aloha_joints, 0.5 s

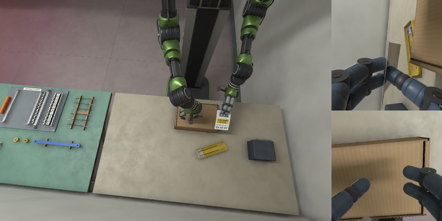R joints -13 8 86 38 -82 101, 513 -56 154, 5 0 -100, -1 -100 0, 40, tips 0 -29 145, 12 28 147, -12 28 146. L joints -8 -24 103 10 -47 -10, 472 135 164, 92 -26 -29, -30 0 -95, 0, tips 0 5 144, 12 -7 146, -12 -7 146. Torso joints 798. Base. Camera 803 -155 995, -35 -4 -94, -9 100 -1
[-0.139, -0.423, 1.794, 0.170, -0.813, -0.171, 0.00, 0.000, 0.005, 0.144, 0.012, -0.007, 0.146, -0.012, -0.007, 0.146, -0.222, 0.134, 1.500, 0.670, -1.438, 1.756, 0.32, 0.000, -0.029, 0.145, 0.012, 0.028, 0.147, -0.012, 0.028, 0.146, 0.798, 0.000, 0.000, 0.000]

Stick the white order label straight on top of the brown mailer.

[-0.670, -0.368, 1.756, -0.208, -0.849, 0.529, 0.00, 0.000, -0.009, 0.137, 0.012, 0.005, 0.140, -0.012, 0.005, 0.141, -0.221, 0.134, 1.500, 0.671, -1.438, 1.756, 0.32, 0.000, -0.028, 0.146, 0.012, 0.028, 0.147, -0.012, 0.028, 0.146, 0.798, 0.000, 0.000, 0.000]
